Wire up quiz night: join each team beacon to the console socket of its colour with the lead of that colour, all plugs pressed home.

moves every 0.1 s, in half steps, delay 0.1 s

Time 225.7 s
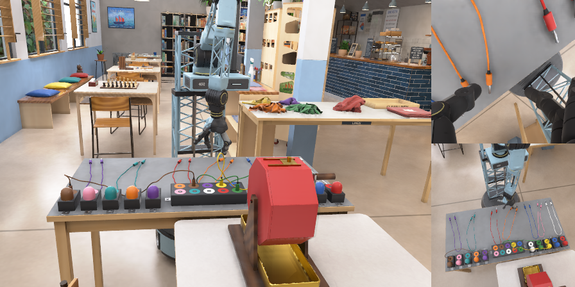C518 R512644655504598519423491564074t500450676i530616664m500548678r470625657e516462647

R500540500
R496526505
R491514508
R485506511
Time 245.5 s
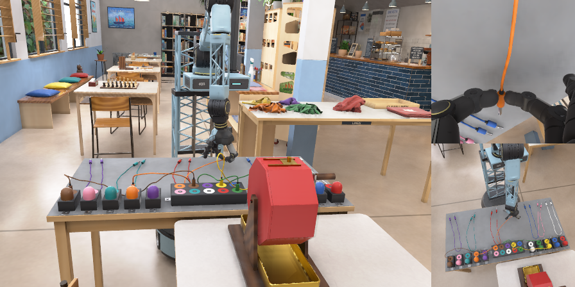C518 R520645629513598515430498571008t500481657i530604671m500512660r470604672e510463646

R449440449473500503500i500494503r500494503
R459458459479500497500r500496502
R469472468481498494500r500497501
R471476470482498493500t500504498i500498501m500493496r500498501
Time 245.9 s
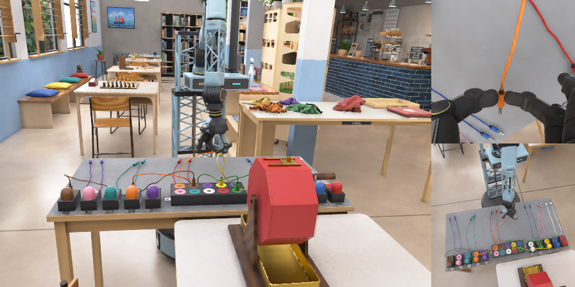C518 R512635621511599500430508571007t500481657i530598674m500511660r470598674e502455651

R469476471480496493500t500505498i500498501m500491496r500498501
R466472466475496495500t500506497i500498501m500490495r500498501
R463470460473496498500t500507497i500498501m500489494
R466472466474496499500
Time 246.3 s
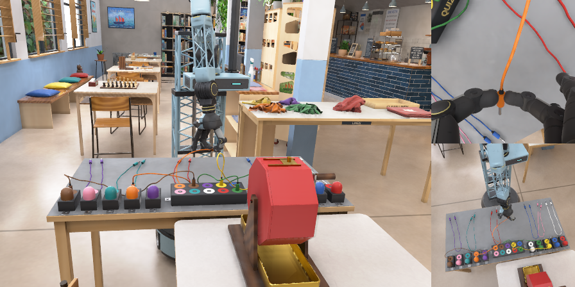C518 R506630614515598486429520567007t500481657i530596675m500511660r470596675e483452654

R474478472480496501500t500508497m500488494
R474478472479496506500r500499501e466492515
R469472465474498512500t500506497m500490494
R464470462472500518500i500499500m500491495
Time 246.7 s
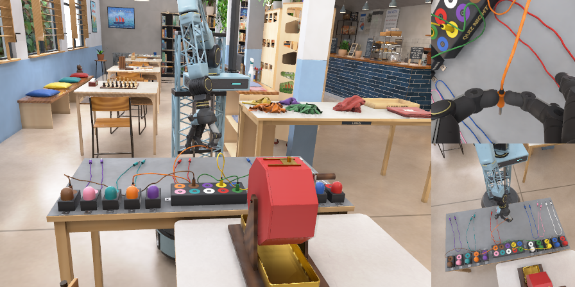C518 R499624606512594469426529560006t500482658i530595676m500511660r470595676e469449659

R464470462473500522500m500489494
R475478468479502521500t500507496m500488493
R483482477483504520500
R480482477485506521500
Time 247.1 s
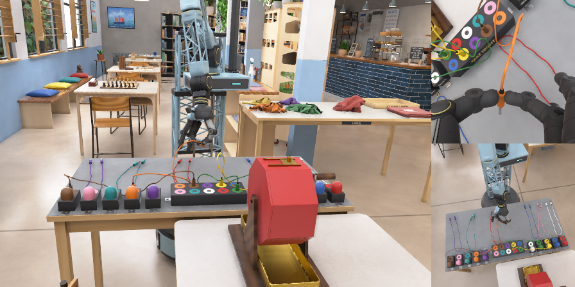C518 R492619599499589454422528556006t500482658i530594676m500511660r470595677e476447660

R477478472482506527500
R475476465481510531500e587502491
R475476465483512535500e593508487
R476478469484514534500e591512486
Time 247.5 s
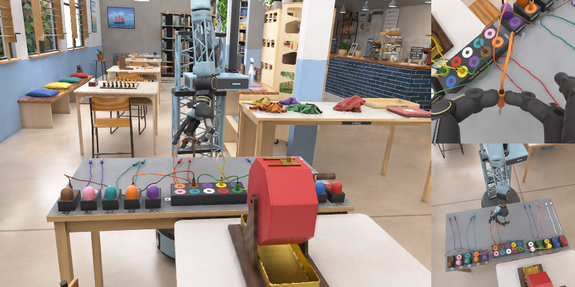C518 R486614593481581445420520557006t500482658i530594676m500511660r470595677e491447658

R481482476488514529500
R484486479490514523500
R486486480492512522500
R483486467489512525500
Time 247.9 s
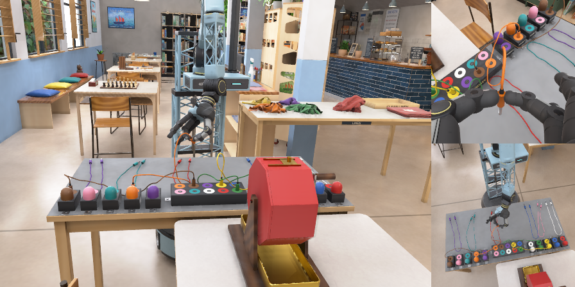C518 R482610588462572441423510562006t500482658i530594676m500511660r470595677e505449656

R479484451484514531500
R478486428480512533500
R476488408478510531500
R477500398477506530500
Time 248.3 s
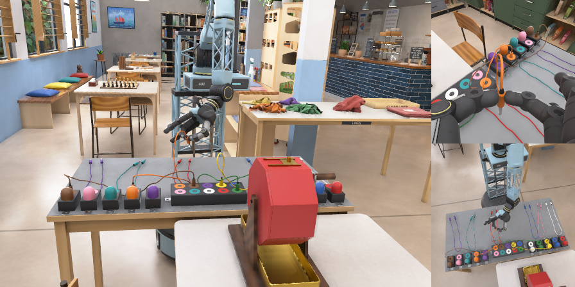C518 R478607579446558439426503567006t500482658i530594676m500511660r470595677e514455652

R481516396475502526500
R488542413477500520500
R494564434481498516500
R498580459485498514500
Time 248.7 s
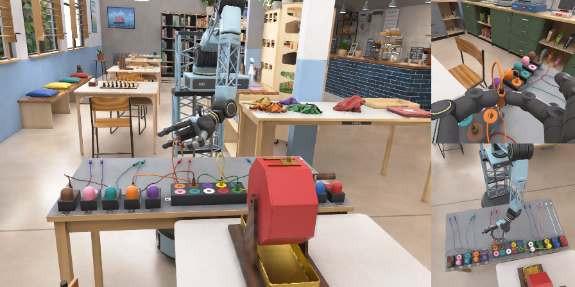C518 R472611557435537433428500569006t500482658i530594676m500511660r470595677e522479638

R502586476489498509500
R503580484492498506500
R502570489493498505500
R502548491496500505500
